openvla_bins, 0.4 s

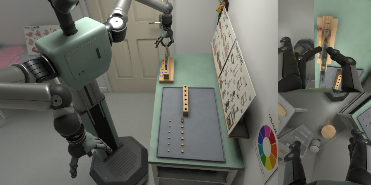R -180 250 763, 12 70 70, 71 -55 43, 126, tips 0 -75 145, 23 74 147, 0 74 147, -23 74 147. L 217 -375 1620, 9 64 76, 99 5 -15, 11, tips 0 14 144, 23 -89 140, 0 -14 146, -23 -79 145. Base. Camera 1114, -12 -70 -70

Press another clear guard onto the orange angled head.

128 128 128 128 128 128 255 128 128 128 128 128 128 128 128 128 128 128 128 130 141 139 116 127 131 0 128 128 128 128 128 128 128 128 128 128 128 128 128 128 128
